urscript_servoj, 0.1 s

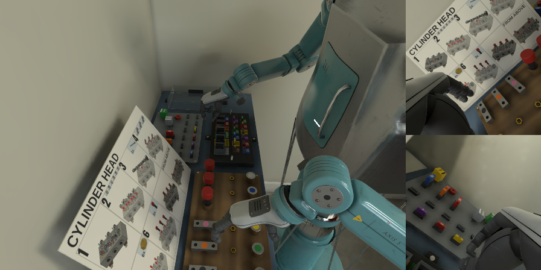R joints 3 38 -30 115 0 -64 51, 415 -251 65, 9 -1 -100, 99 -10 9, 4, tips 15 34 124, 15 61 126, 6 44 73. L joints -20 28 1 144 15 -82 22, 306 274 148, -3 0 -100, -100 0 3, 96, tips 15 12 123, 21 -106 124, 4 -106 125. Torso joints 417. Base. Camera 374 547 647, 6 -76 -64, -100 -8 0
servoj([0.0490, 0.6573, -0.5217, 2.0138, 0.0032, -1.1203, 0.8852]) # right
rq_move(245) # right
set_thumb([0.015, 0.034, 0.124]) # right
set_index([0.015, 0.061, 0.126]) # right
set_middle([0.006, 0.044, 0.073]) # right
servoj([-0.3514, 0.4926, 0.0217, 2.5103, 0.2687, -1.4384, 0.3825]) # left
rq_move(0) # left
set_thumb([0.015, 0.012, 0.123]) # left
set_index([0.021, -0.106, 0.124]) # left
set_middle([0.004, -0.106, 0.125]) # left
set_torso([0.417])
set_base([0.000, 0.000, 0.0000])

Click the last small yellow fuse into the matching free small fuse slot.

servoj([0.1846, 0.5753, -0.5500, 1.8445, 0.0332, -1.0855, 0.8284]) # right
rq_move(243) # right
set_thumb([0.015, 0.033, 0.124]) # right
servoj([-0.3526, 0.4922, 0.0221, 2.5101, 0.2690, -1.4377, 0.3823]) # left
